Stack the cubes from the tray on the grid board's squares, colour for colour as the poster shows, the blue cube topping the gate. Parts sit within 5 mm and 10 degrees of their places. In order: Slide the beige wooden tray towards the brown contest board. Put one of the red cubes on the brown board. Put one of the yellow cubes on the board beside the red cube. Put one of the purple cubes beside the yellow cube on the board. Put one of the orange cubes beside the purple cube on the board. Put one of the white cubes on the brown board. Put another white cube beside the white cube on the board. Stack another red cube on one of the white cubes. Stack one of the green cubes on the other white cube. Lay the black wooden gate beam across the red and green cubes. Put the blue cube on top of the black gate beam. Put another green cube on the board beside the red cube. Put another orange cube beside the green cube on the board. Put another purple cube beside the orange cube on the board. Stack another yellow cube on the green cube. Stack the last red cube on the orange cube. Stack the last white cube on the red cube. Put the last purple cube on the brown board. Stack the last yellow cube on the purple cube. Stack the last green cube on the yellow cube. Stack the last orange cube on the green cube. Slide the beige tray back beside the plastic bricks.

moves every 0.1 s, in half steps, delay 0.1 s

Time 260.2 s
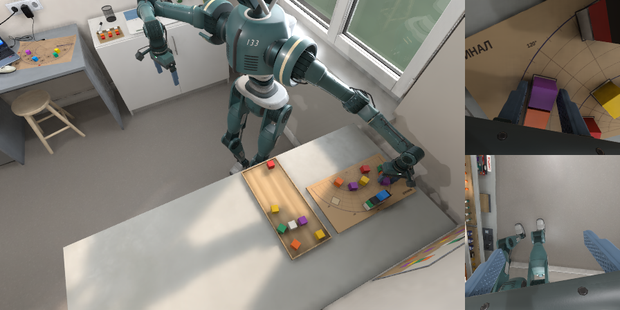C556 R420674472500600500429500570110e398631543 L665754380499600499401500517042e619682438

hold
L498482498
L498462498
L491434493500498500500
L480414487500496500500
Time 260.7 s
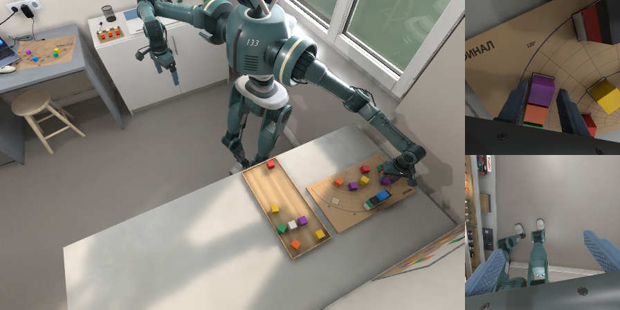C556 R420674472499600500429500570110e398631543 L665748380500600499401500517042e621680441

L462410473500492500500
L444420460500488502500
L426442448500486502500
L416462440500484500500
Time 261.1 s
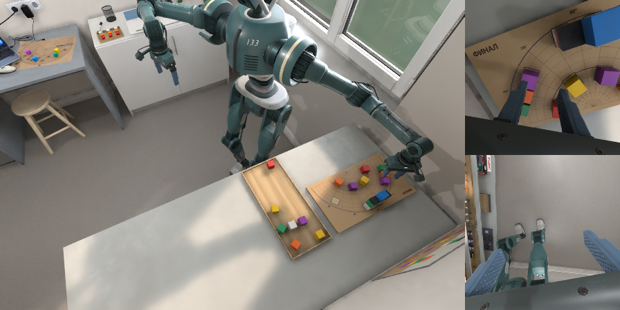C556 R420674472499600500429500570110e398631543 L655730373500600499401500510042e622678441

L410484439502482500500
L407496435500482502500
L407508435500482502500
L408514437500482502500
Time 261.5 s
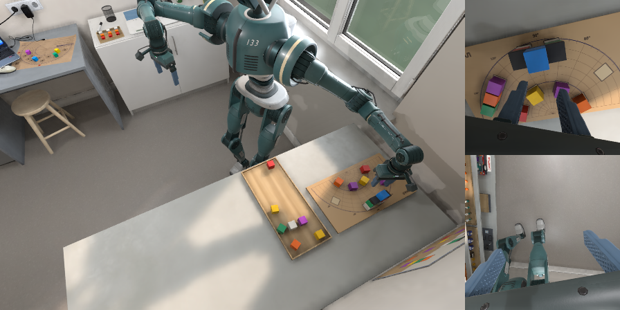C556 R420674472499600500429500570110e398631543 L636727360500600500400500497042e619681432

L410520437500482500500
L412524436498482500500
L412526438498482500500e473510443
L410528439500482502500
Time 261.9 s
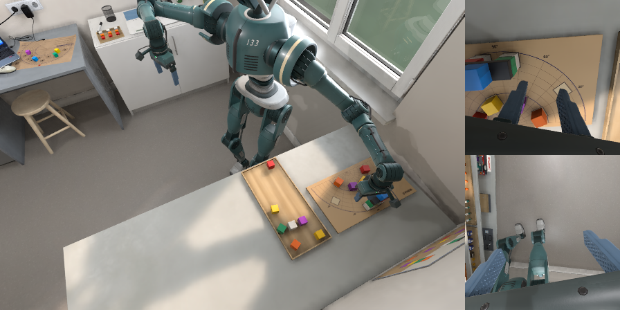C556 R420674472499600500429500570110e398631543 L617732347500600500401500483042e613684420

L410528439500482502500
L412528438498482500500
L412528438498484500500
L412530440500484502500
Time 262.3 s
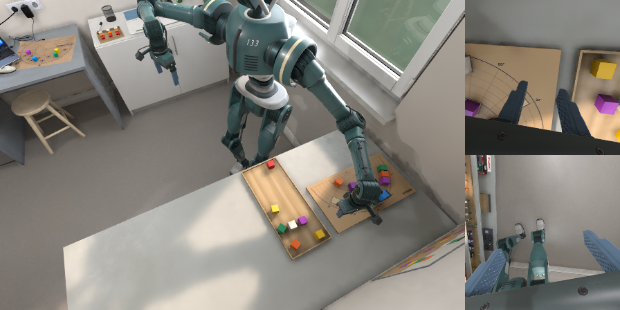C556 R420674472499600500429500570110e398631543 L598738334500600500405500470042e604686407

L419530443500484500500
L430530452498486500500
L451526467498490500500
L471520482
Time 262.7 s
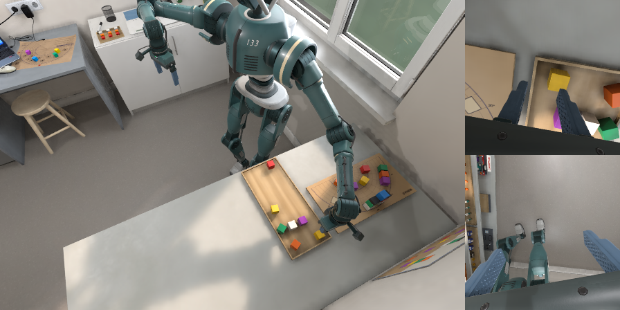C556 R420674472499600500429500570110e398631543 L581745322500600500409500459042e592687396

L487512492498498502500
hold
L500500500500500500500
L500500500
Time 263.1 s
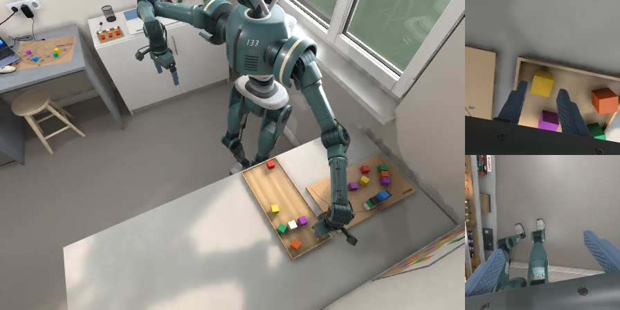C556 R420674472499600500429500570110e398631543 L579747321499600500409499458042e590688395

hold
L500502500
L500510500500502500500
L500518500500504500500
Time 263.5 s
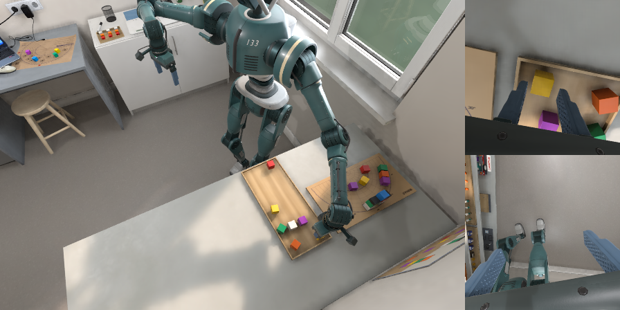C556 R420674472499600500429500570110e398631543 L579747321500600500409500458042e590688395

L500528500
L500532500
L500526500
L500516500
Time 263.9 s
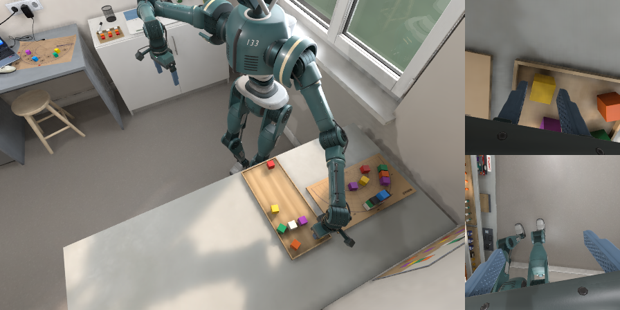C556 R420674472499600500429500570110e398631543 L579753321500600500409500459042e588689395

L500508500
L500504500
hold
L500500500500500500479
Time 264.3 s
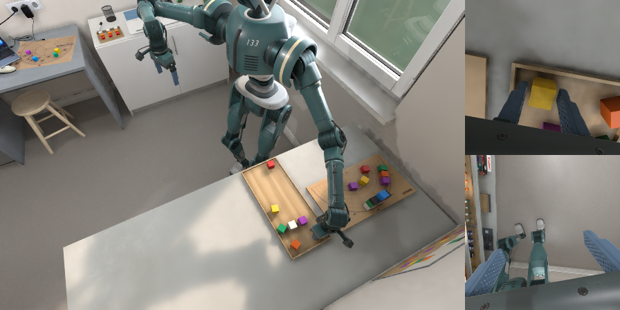C556 R420674472499600500429500570110e398631543 L579755321500600500409500459042e587689395

hold
hold
hold
hold
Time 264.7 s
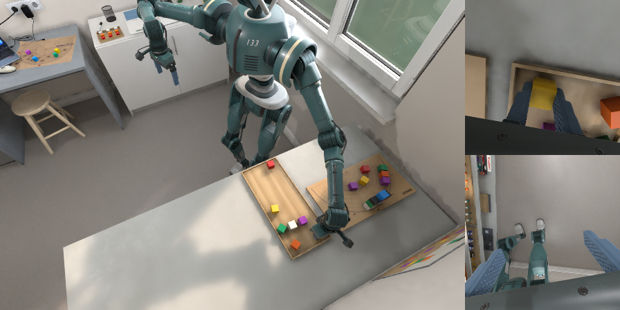C556 R420674472499600500429500570110e398631543 L579755321500600500409500459029e587689395

hold
L505484503500502500500
L514470510
L534462527500506500500
L558462548500510500500
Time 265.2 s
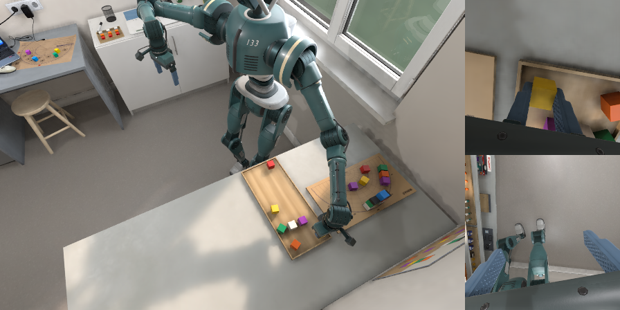C556 R420674472500600500429500570110e398631543 L582750323500600500408500462029e593689398

L574466560500514500500
L580474565502516502500
L583480567502516500500
L583484569500516500500
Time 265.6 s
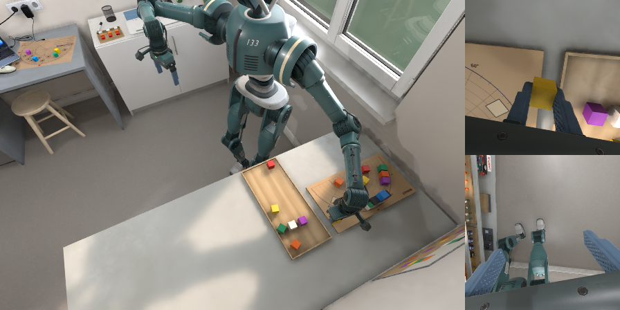C556 R420674472500600500429500570110e398631543 L599743337500600500404500472029e607687412

L583486569500516500500
L583488569502514500500
L583490569502514498500
L583492569500516500500
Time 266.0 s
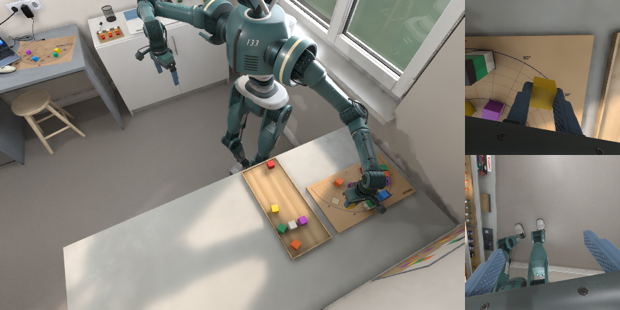C556 R420674472500600500429500570110e398631543 L617740352500600500401500484029e616685427

L585492568500516500500
L585492568502516500500
L583494569502516498500
L583496569500516498500
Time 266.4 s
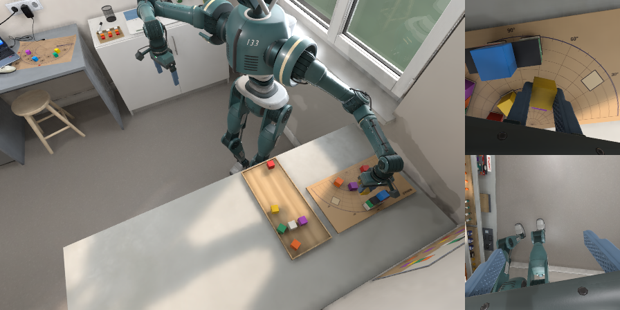C556 R420674472500600500429500570110e398631543 L635738366500600500400500496029e620681440

L583496569500516500500e503498546
L585498568500516500500e497504537
L582504565500514500500e494508529
L578508563502514498500e497502523
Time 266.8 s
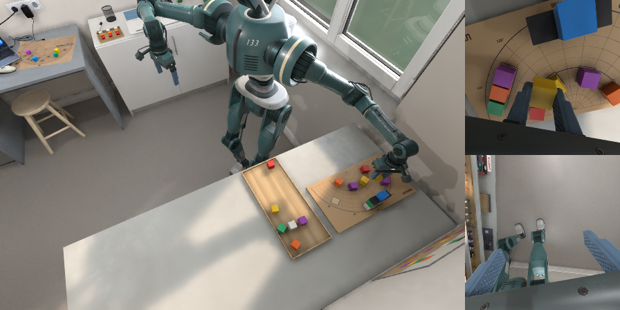C556 R420674472500600500429500570110e398631543 L653738381499600499400499508029e620681449

L569512558502514498500e498500516
L560514550500512498500e495506507
L544524536500508500500e494510501
L528530522
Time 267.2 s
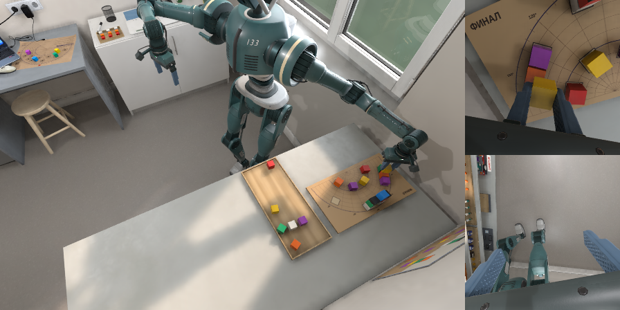C556 R420674472500600500429500570110e398631543 L666742391499600499401499516029e619682451

L514528510500502500500
L504520501
L500510500
hold
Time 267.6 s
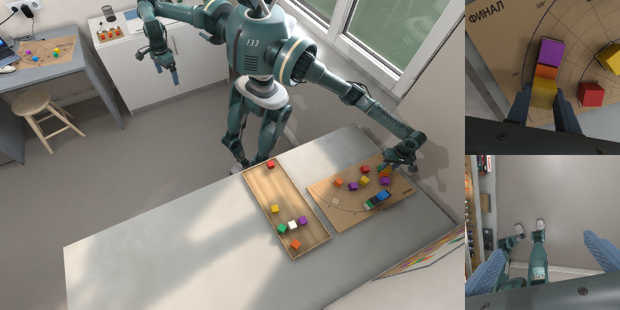C556 R420674472500600500429500570110e398631543 L667746392499600499401499517029e619683450

hold
L500502500500500500513
hold
hold
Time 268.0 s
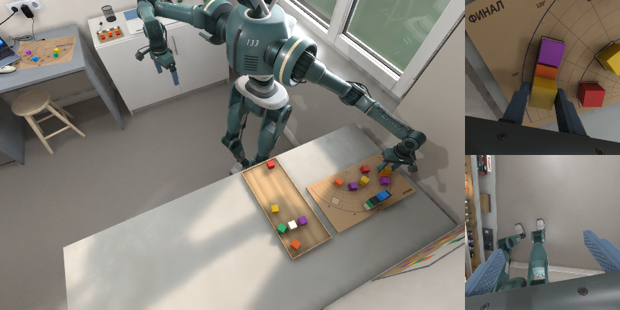C556 R420674472499600500429500570110e398631543 L667746393499600499401500517042e619683450

hold
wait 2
L500480498
L496460499
L482440503500498500500
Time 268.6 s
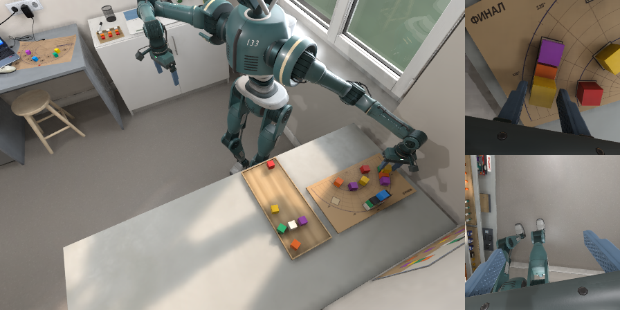C556 R420674472499600500429500570110e398631543 L667742392499600499401500517042e620682451

L460434506500496500500
L430450508500494500500
L404476510502490500500
L393494512502488502500
